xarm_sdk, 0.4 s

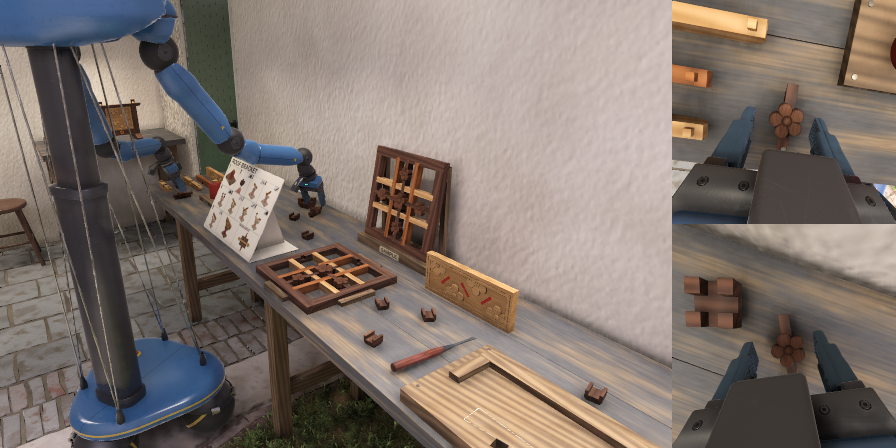R 617 -448 58, 37 -1 -93, -3 -100 0, 66. L 575 238 54, 29 -18 -94, -53 -85 -1, 64. Base. Camera -1132 -1377 714, 84 40 -36, 43 -91 -1
right.set_servo_cartesian([617.4, -448.0, 58.4, 179.9, -22.0, -1.5])
right.set_gripper_position(596)
left.set_servo_cartesian([574.9, 237.7, 54.0, -179.6, -20.1, -32.1])
left.set_gripper_position(583)
base.move(0.0, 0.0, 0.0)

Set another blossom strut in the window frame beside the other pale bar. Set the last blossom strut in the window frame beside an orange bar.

right.set_servo_cartesian([611.0, -448.1, 32.2, 179.9, -21.9, -2.2])
left.set_servo_cartesian([573.7, 234.8, 30.3, -180.1, -20.3, -31.9])
base.move(0.1, 0.1, 0.0)
